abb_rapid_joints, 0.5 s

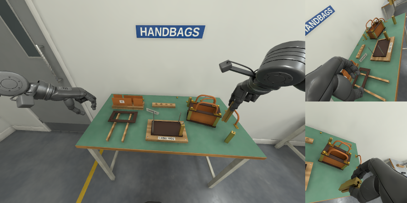R joints 132 63 -106 121 78 -95 84, 424 -304 1144, 0 0 -100, 85 -53 0, 15, tips 16 30 124, 23 61 125, 7 60 125, -10 42 56, -22 42 51. L joints 127 84 -110 113 113 -57 -18, 419 315 1101, 12 -13 -98, -70 69 -18, 30, tips 15 -24 124, 24 -70 125, 6 -69 125, -10 -40 66, -21 -39 59. Torso joints 304. Base. Camera 92 9 1409, 79 3 -61, 4 -100 0
T_ROB_R: MoveAbsJ [132.0,63.1,-106.4,120.6,78.1,-95.4,84.0], vmax, fine, tool0;
T_ROB_R: g_MoveTo 15.2;
T_ROB_R: Set_thumb [15.7,29.8,123.9];
T_ROB_R: Set_index [23.4,60.6,125.2];
T_ROB_R: Set_middle [6.7,59.5,125.3];
T_ROB_R: Set_ring [-9.8,42.0,56.1];
T_ROB_R: Set_little [-21.7,42.0,51.0];
T_ROB_L: MoveAbsJ [126.5,83.6,-109.8,112.9,112.7,-56.9,-17.8], vmax, fine, tool0;
T_ROB_L: g_MoveTo 30.2;
T_ROB_L: Set_thumb [15.1,-24.2,124.2];
T_ROB_L: Set_index [24.0,-69.6,125.3];
T_ROB_L: Set_middle [5.8,-69.3,124.9];
T_ROB_L: Set_ring [-9.7,-40.4,66.0];
T_ROB_L: Set_little [-20.9,-39.3,59.4];
Set_torso [304.5];
Set_base [0.0,0.0,0.0];

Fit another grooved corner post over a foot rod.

T_ROB_R: MoveAbsJ [132.0,63.0,-106.4,120.5,78.1,-95.4,84.0], vmax, fine, tool0;
T_ROB_R: g_MoveTo 0.7;
T_ROB_R: Set_thumb [14.7,41.8,120.9];
T_ROB_R: Set_index [22.6,55.1,123.4];
T_ROB_R: Set_middle [6.1,53.4,122.9];
T_ROB_R: Set_ring [-9.8,43.0,55.1];
T_ROB_R: Set_little [-21.2,41.6,51.3];
T_ROB_L: g_MoveTo 30.3;
T_ROB_L: Set_thumb [15.2,-24.1,124.3];
T_ROB_L: Set_middle [5.7,-69.1,124.8];
T_ROB_L: Set_ring [-9.7,-40.3,65.6];
T_ROB_L: Set_little [-21.4,-39.2,58.8];
Set_base [-5.7,20.3,-1.4];
